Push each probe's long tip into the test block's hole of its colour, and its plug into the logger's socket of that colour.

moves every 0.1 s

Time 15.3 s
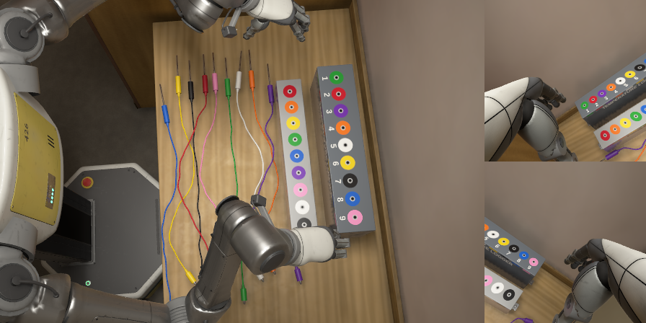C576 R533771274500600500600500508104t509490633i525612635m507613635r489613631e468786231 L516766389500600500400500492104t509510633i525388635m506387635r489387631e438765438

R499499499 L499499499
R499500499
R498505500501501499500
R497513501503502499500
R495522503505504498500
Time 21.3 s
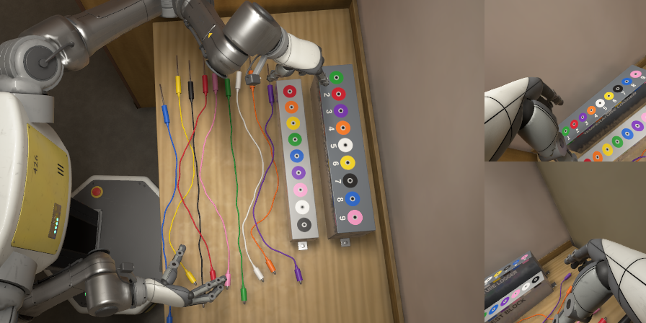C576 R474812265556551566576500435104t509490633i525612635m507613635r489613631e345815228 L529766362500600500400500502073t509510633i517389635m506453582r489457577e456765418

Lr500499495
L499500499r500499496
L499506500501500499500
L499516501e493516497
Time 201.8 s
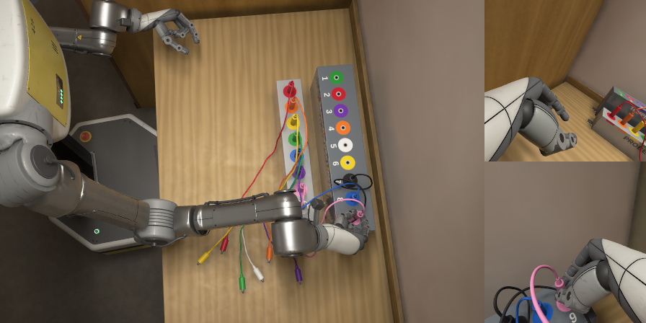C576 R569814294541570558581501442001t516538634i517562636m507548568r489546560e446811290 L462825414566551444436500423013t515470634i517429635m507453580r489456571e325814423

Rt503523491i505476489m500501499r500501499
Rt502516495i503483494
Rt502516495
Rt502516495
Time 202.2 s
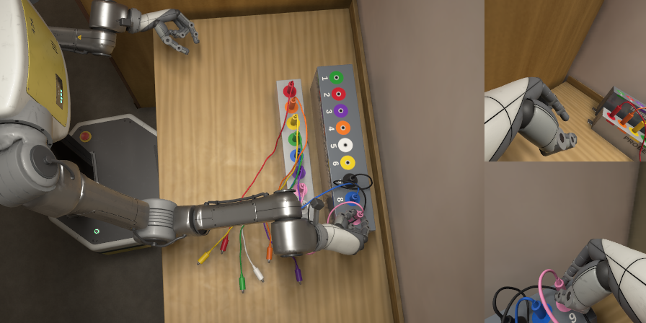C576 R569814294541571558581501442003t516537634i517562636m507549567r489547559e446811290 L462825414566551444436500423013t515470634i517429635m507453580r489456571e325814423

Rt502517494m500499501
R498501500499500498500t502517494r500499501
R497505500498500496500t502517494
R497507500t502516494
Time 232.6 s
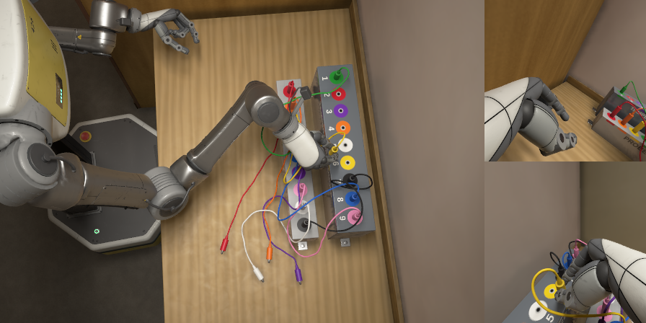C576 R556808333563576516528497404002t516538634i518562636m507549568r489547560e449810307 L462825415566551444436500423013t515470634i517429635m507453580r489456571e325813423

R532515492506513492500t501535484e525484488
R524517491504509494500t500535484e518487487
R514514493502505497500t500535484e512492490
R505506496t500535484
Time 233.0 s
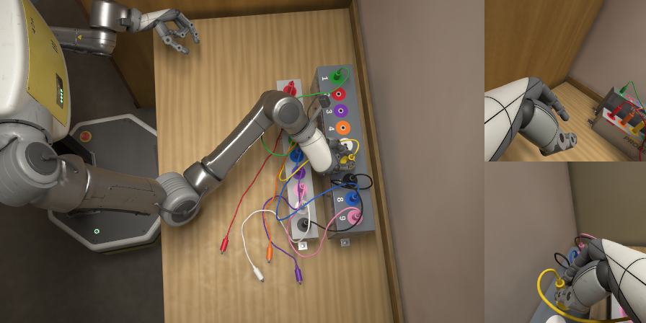C576 R565815330570571511516500401002t516538634i518562636m507549568r489547560e457805303 L462825415566551444436500423013t515470634i517429635m507453580r489456571e325813423

Rt500535483
Rt499528488i505470486m500500499
Rt497520492i503478491r500501499
Rt496518494i503481493
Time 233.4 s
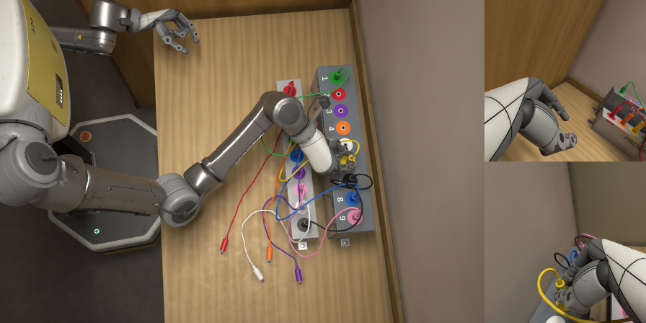C576 R565815330570571511517500401002t516537634i517562636m507549567r489547559e457805302 L462825415566550444436500424013t515470634i517429635m507453580r489456571e325814423

Rt496518494
R499501500499500499500t496519493r500499501
R499503501495500498500t496519493i502482493
R499504501494500498500t496519493m500500501
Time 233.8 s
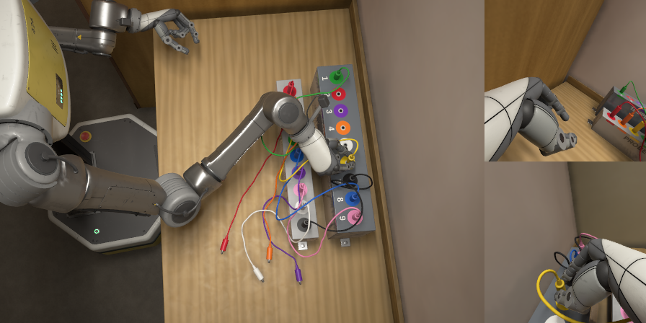C576 R565816330571570508516495401002t516537634i519562637m507549567r489547560e457805302 L462825415566551444436500424013t515470634i517429635m507453580r489456571e325814423

R499505500496500498500t496519493
R499506499t496519493
R499506499t496519493
R499506500t496519493
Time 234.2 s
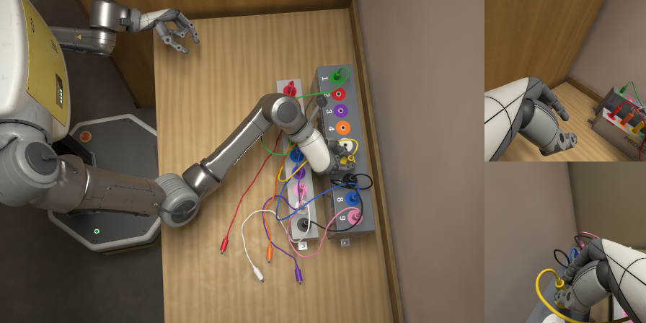C576 R565817330572569507516493402002t516537634i519562637m507549568r489546560e456805302 L462825415566550444436500424013t515470634i517429635m507453580r489456571e325813423

R499510500t496522492i502479492
R501514499t497525490i502475489
R502515498t497529488i502472487
R502515497t498531486i501470485
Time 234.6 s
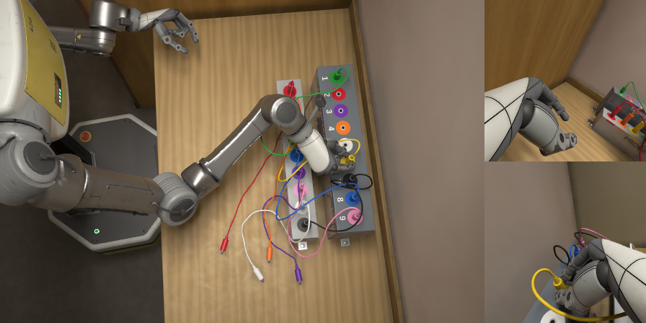C576 R565820331572569507516493402001t517538633i521562637m507549568r489546560e456806303 L461825415566550444436500423013t515470634i517429635m507453580r489456571e325814423

Rt504532486i503464481
Rt504533485i504462479
Rt504532485
Rt504533485
R501508498t502519493i503478491
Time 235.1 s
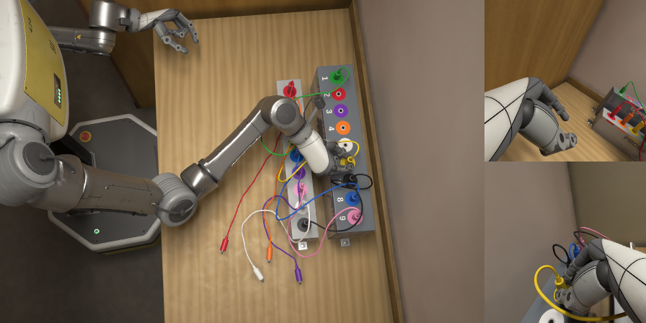C576 R565820330573568507517493402001t517539633i518563637m507549568r489546560e456806303 L461825415566550444436500424013t515470634i517429635m507453580r489456571e326814423

R500504498t500502500i500498500
R500501499t500499500i499500500
R501499499i496501500
Rt500500499i499500499
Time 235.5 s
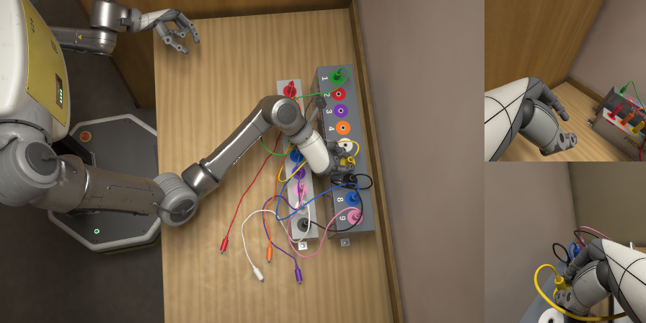C576 R565821330571570507516493402004t516536634i519564637m507549568r489546560e456806303 L462825415566551444436500423013t515470634i517429635m507453580r489456571e326814423

R498498499t500500499i499501499
R496496499t500497499i499504499
R493490499t499492500i498510498m500499505r500498505
R488483498499499501500t498491501i498508499m500498508e499500493
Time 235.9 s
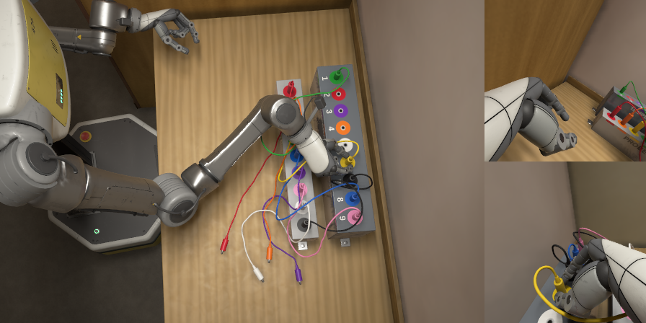C576 R564819330572570507516493402010t516533633i518569636m507548569r489546561e455806303 L462825415566550444436500424013t515470634i517429635m507453580r489456571e325814423

R483477496497498502500t499495501i498504500m500498508r500499506e498500489
R479473494494495504500t500499501m500500506r500499506e498501486
R476474491490492507500t501502500m499500505r500499506e498501482
R475477487488490509500m499500502
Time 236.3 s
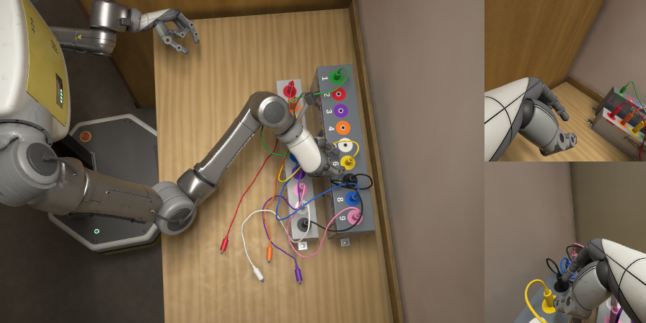C576 R556810328567574506524486404016t515528634i516573636m507547578r489544569e454807297 L462825415566550444436500424013t515470634i517429635m507453580r489456571e325814423

R475482483487489510500t500501500m500500502
R475486480486488510500
R475491477486488510500
R475495475487489510500e492497464
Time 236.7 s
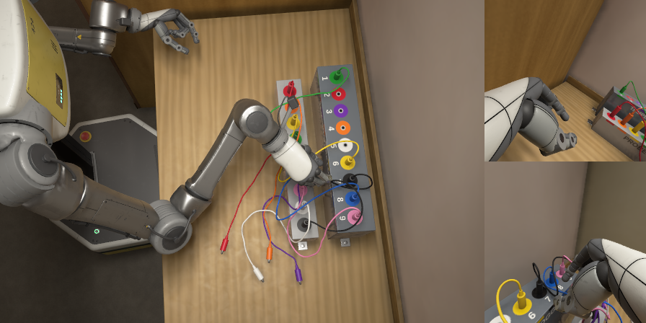C576 R546804320556583501541473413015t515529634i516573636m507547580r489544571e452807285 L462825415566550444436500424013t515470634i517429635m507453580r489456571e325814423

R476500474487489510500
R478503474486489509500
R479506473486489510500
R480507473487489510500
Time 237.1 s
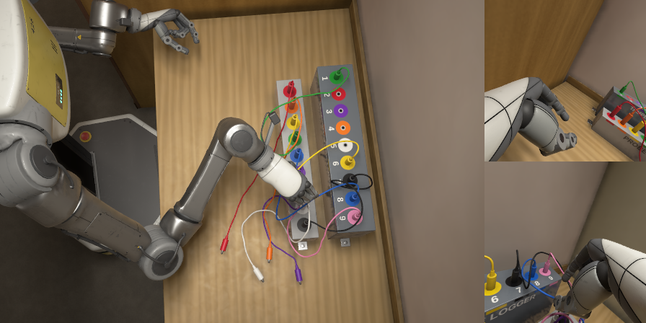C576 R538805310546588494556465425015t515529634i516573636m507547580r489544571e447805270 L462825414566550444436500424013t515470634i517429635m507453580r489456571e325814423

R481509473487488510500
R482511474487488509500e485488462
R482513474487489509500e486486463
R483514474487489510500
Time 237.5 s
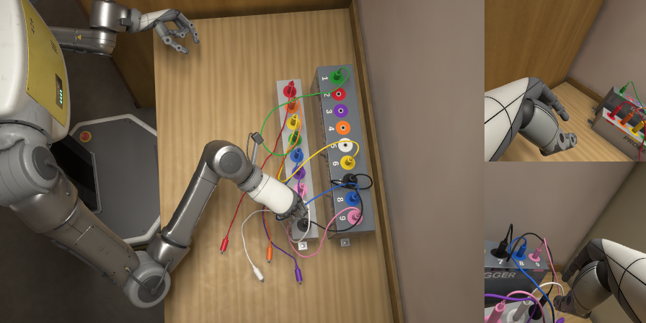C576 R530810299536592483572461443015t515529634i516573636m507547580r489544571e440801255 L462825414566550444436500424013t515470634i517429635m507453580r489456571e325814423

R483515475487489510500
R484516475487489510500
R484518475487489510500
R485519476487489510500
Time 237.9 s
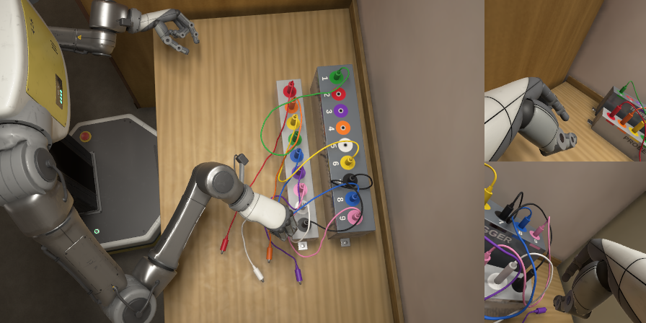C576 R523817287526592471585464462015t515529634i516573636m507547580r489544571e434795242 L462825414566551444436500424013t515470634i517429635m507453580r489456571e325814423

R485519477487488509500
R485521477487488509500e488479475
R486522478487489509500
R487523479487489510500
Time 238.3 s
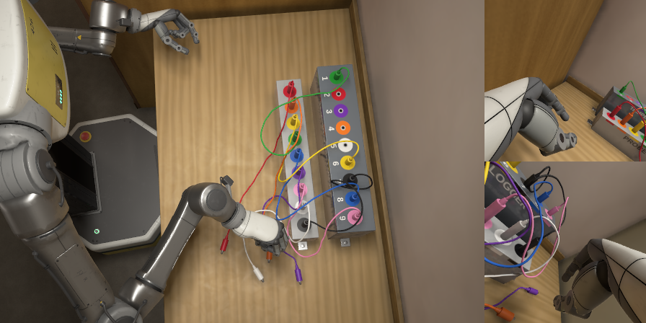C576 R516826276520587455595471486015t515529634i516573636m507547580r489544571e428787232 L462825414566551444436500424013t515470634i517429635m507453580r489456571e325814423

R487525480487489510500
R488526481487489509500
R489528483487488509500
R490530486487488510500e499491493
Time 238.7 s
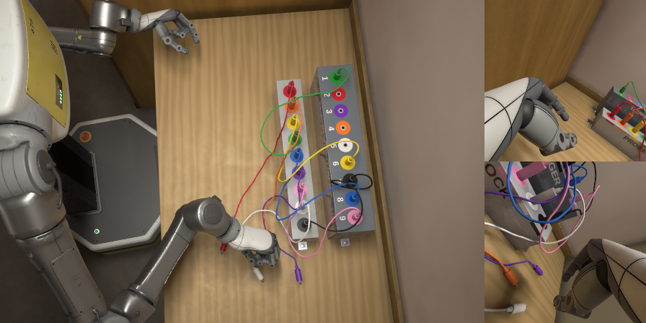C576 R512836268517581444598482503015t515529634i516573636m507547580r489544571e425782227 L462825414566551444436500424013t515470634i517429635m507453580r489456571e325814423

R491532489487489510500e502494497
R494531492489490508500
R496528495492493506500
R497521498495496504500
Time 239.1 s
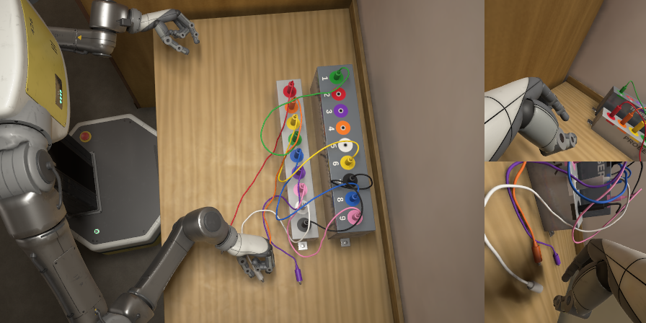C576 R509850263516572432598498521015t515529634i516573636m507547580r489544571e426782227 L462825414566551444436500423013t515470634i517429635m507453580r489456571e326813423

R498510500
R499502501500499500500
hold
hold
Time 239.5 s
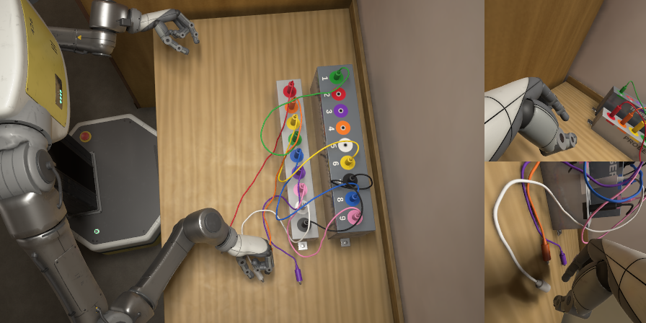C576 R509853262516571431597500523015t515529634i516573636m507547580r489544571e426783228 L462825414566551444436500423013t515470634i517429635m507453580r489456571e325813423

R499507501
R499516501
R498520501
R499517500500499500500
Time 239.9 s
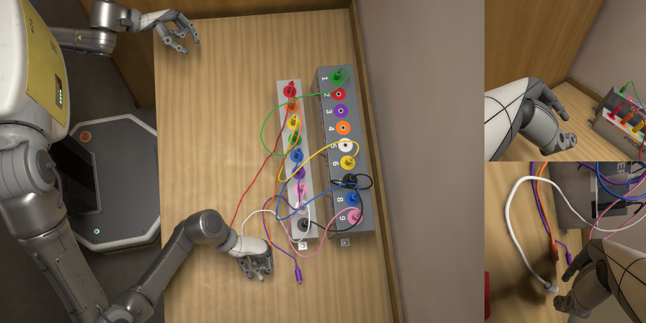C576 R509857262516571431597500523015t515529634i516573636m507547580r489544571e425786230 L462825414566551444436500423013t515470634i517429635m507453580r489456571e325813423

R499512500
R499507500
R498503501
hold
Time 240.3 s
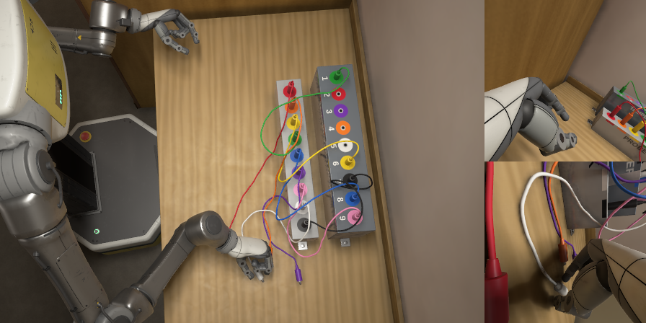C576 R509862262517571431597500524015t515529634i516573636m507547580r489544571e425787231 L462825414566551444436500424013t515470634i517429635m507453580r489456571e325813423

Ri500499499
R499500501
Rt500501500i501496499
Rt501505500i501496500
hold
Rt501505500i501496500
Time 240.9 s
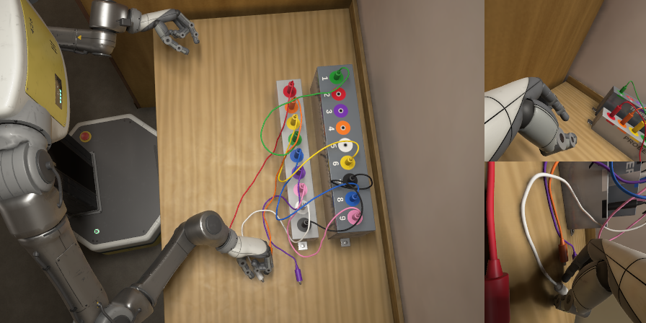C576 R509862262517571431597500524012t515531634i516572635m507547580r489544571e425788231 L462825414566551444436500423013t515470634i517429635m507453580r489456571e326813423

Rt501505500i501495500
Rt501505500i501494500
Rt501505500i501494500
Rt501506500i501493500
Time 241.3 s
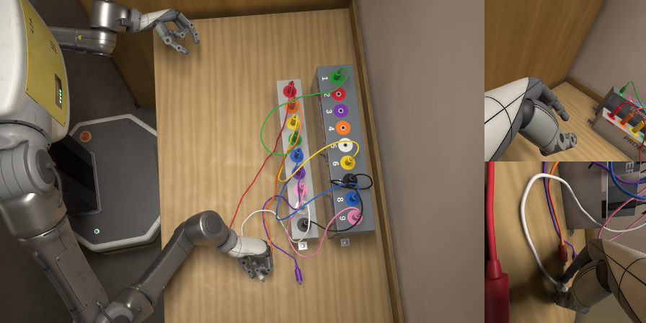C576 R509862262517571431597500524007t516535635i516569636m507547580r489544571e425788231 L462825414566551444436500423013t515470634i517429635m507453580r489456571e326813423

Rt501506499i501492499
Rt501507499i501491499
Rt501509497i502490497
Rt502522492i504478491m500500497r500500497
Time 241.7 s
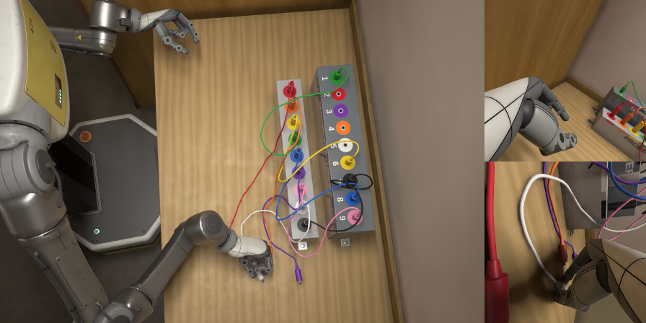C576 R509862263517571431597500524003t516537635i517565637m507547580r489544571e425787231 L462825414566551444436500423013t515470634i517429635m507453580r489456571e326813423

Rt504534485i507467484
Rt504535483i507464481m500500496r500500497
R499500500t504535483i507465482m500500497r500500497
R499497500t504535483m500500497r500500497
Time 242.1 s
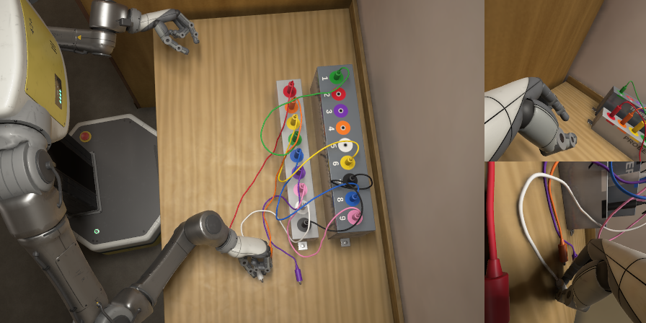C576 R509862262517571431597500524000t517539634i517564636m507547576r489544568e425787231 L462825414566551444436500424013t515470634i517429635m507453580r489456571e326813423

R499492500t504534484m500500497r500500497e503495497
R499486500t503531486i506467484m500500497r500501497e503492495
R499481502t502523491i504475489m500500497r500501497e503491494
R499473506502502499500t501516495i503482494m500500497r500501497e502492495
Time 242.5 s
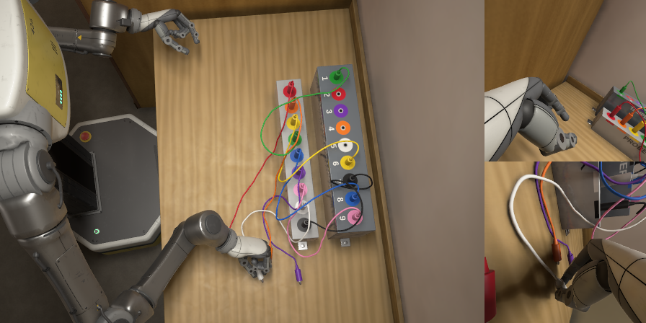C576 R509858262517571432597500524000t517539634i520564636m507547572r489544563e425785229 L462825414566551444436500424013t515470634i517429635m507453580r489456571e325814423

R500467511504504497500t501516495i500482493m500500497r500501497e502494496
R501466517508508494500t502516495m500500497e502500501
R502468523511511492500t502519493i501480492m500501498r500501499
R503471527513512491500t503523491i504477491m500501498r500501499
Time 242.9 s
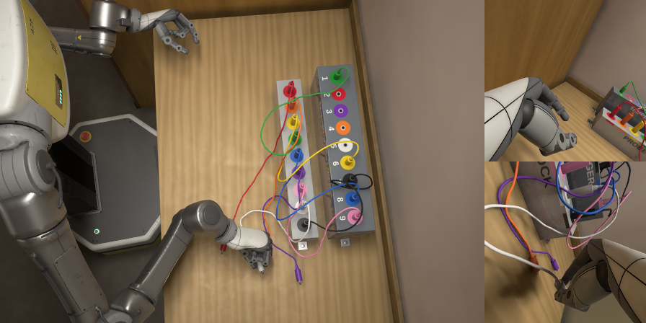C576 R510845269516577438599491514002t516538635i517564636m507548569r489546560e426784229 L462825414566551444436500423013t515470634i517429635m507453580r489456571e325814423

R503473529513512491500t504526489i505474489
R503475531513512491500t504529488i506471487r500501500
R504476532514512491500t504532485i506468484e508520522
R505477532513512491500t504534484i507465482e510520524
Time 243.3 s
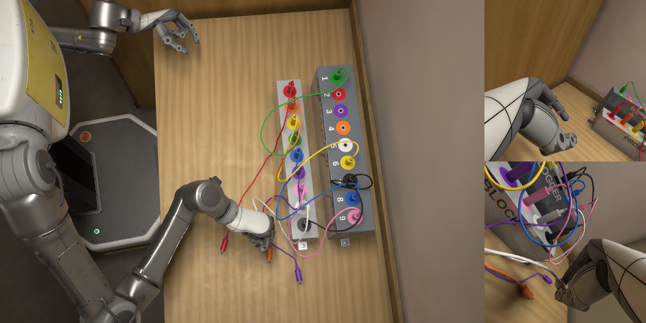C576 R511835282516586452597478494001t517539634i517564636m507548568r489547560e427792236 L462825414566551444436500423013t515470634i517429635m507453580r489456571e326814423

R507478532513512491500t503527488i505471487e511521527
R507479532513512491500t503521492i504477491m500501499r500500499e511522530
R508479532513512490500t502516495i502482494e511520532
R508480532513512490500t502516495i501482493e512519534
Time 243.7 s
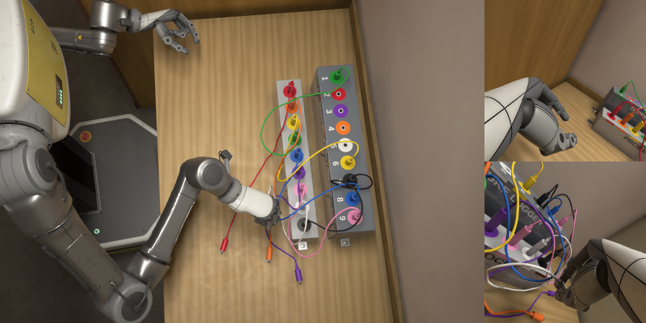C576 R515827295521592466591469472002t517539634i520565637m507549567r489547560e432801248 L462825414566551444436500423013t515470634i517429635m507453580r489456571e326814423

R510481532514512491500t502516495i500481493m500500501e513518536
R511482532514512491500r500500501e514516537
R512481531513512491500t503517494i502482493e515513538
R513482531513512491500t503521492i503479491e515511539
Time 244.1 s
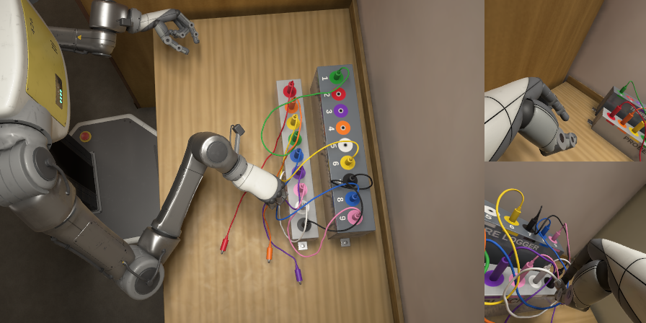C576 R520820308528594480580466451002t516538635i517564636m507549568r489547560e437807263 L462825414566551444436500423013t515470634i517429635m507453580r489456571e325813423

R514483530513512491500t503524491i504475490e515510539
R516484530513512490500t504527489i505472488e515507539
R518484529514512490500t504530487i505469486e514506540
R520485528514512491500t505533485i504466483e508508547
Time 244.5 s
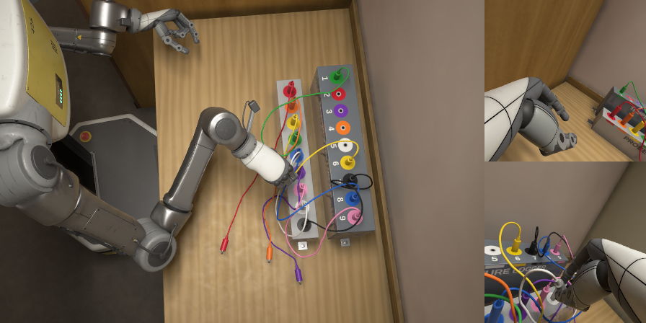C576 R527813321538592492565468432002t517539634i519564636m507549568r489547560e443810279 L462825415566551444436500423013t515470634i517429635m507453580r489456571e325813423

R521485527514512491500t505534483i505465481e507507549
R522487526513512490500t505534484i506465482
R525488524513512490500t505534484
R528491521513512491500t505534484e518490527
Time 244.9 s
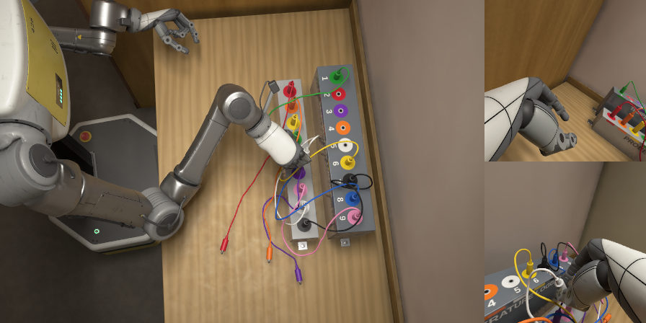C576 R537808333549587502548475416001t517539634i517564636m507549568r489547560e447811297 L462825415566551444436500423013t515470634i517429635m507453580r489456571e325814423

R530493519514512491500t505534484e519489524
R532497516514512490500t505534484e516490524
R533502513514512490500t505534484e512491525
R533507510514512490500t505534484e510491522
